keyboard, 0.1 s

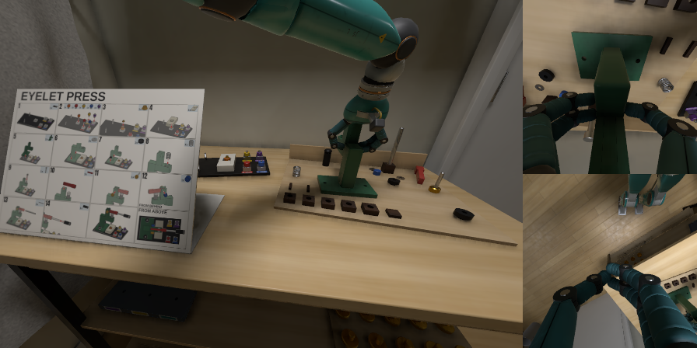R 353 -71 -76, 0 100 0, -80 -1 60, 0, tips 0 -7 145, 12 3 146, -12 3 146. L 243 149 457, 5 94 34, -98 -1 18, 33, tips 0 26 129, 12 -24 130, -12 -24 130. Base. Head 37 26. Camera 265, 0 44 90, 100 0 0

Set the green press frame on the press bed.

L> x3 thumb 0 1 0
